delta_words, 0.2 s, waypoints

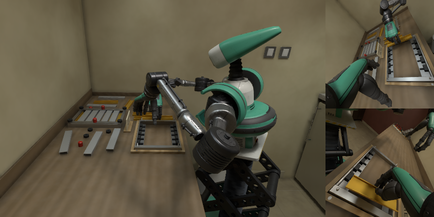R -13 503 1094, -1 100 -1, 2 -1 -100, 0, tips 15 40 124, 24 52 125, 6 53 125, -10 43 56, -22 42 51. L -51 380 824, 1 100 -1, 48 -1 -88, 96, tips 15 12 123, 21 -106 124, 4 -106 125, -13 -107 122, -28 -104 102. Base. Camera 573, 1 38 93, 100 -3 0

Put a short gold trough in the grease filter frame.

R down 2 tipaway 1t501513495i498494497m499495497r500500500l501499501 L right 0 B500500500
